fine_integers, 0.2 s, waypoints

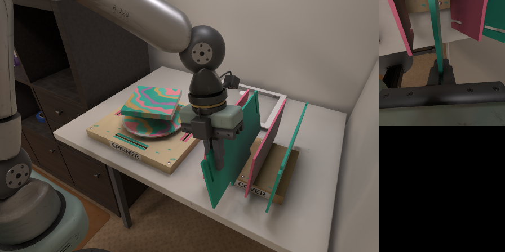R 277 -367 145, -11 -24 -96, -2 -97 25, 5. Base. Camera -55 -499 507, 69 40 -61, 51 -86 0
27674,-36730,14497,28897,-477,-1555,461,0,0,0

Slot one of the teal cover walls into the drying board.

29795,-37342,15056,30409,-208,-1903,0,-7,-3,0
